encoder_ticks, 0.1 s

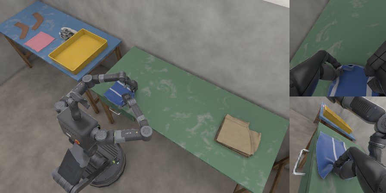R joints 94 51 -88 114 87 -37 -3, 488 -64 845, 11 23 -97, 41 87 26, 0, tips 13 36 124, 22 47 125, 5 49 127, -13 47 121, -28 49 110. L joints 97 7 -82 61 83 -65 10, 622 -63 843, -14 4 -99, -70 70 13, 1, tips 19 -37 126, 23 -55 127, 9 -52 126, -13 -47 122, -28 -49 109. Torso joints 170. Base. Camera -178 -887 2458, 42 36 -83, 58 -81 -6
3116,2634,1046,3350,3040,1629,2013,0,13,36,124,22,47,125,5,49,127,-13,47,121,-28,49,110,3157,2127,1111,2739,2992,1308,2161,1,19,-37,126,23,-55,127,9,-52,126,-13,-47,122,-28,-49,109,170,0,0,2048

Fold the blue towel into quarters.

3144,2620,1041,3345,3053,1603,2029,0,20,77,101,17,25,112,5,35,118,-12,47,121,-28,49,110,3165,2137,1119,2748,2997,1301,2158,0,21,-82,100,18,-27,113,5,-39,120,-13,-48,122,-27,-49,109,170,0,0,2048
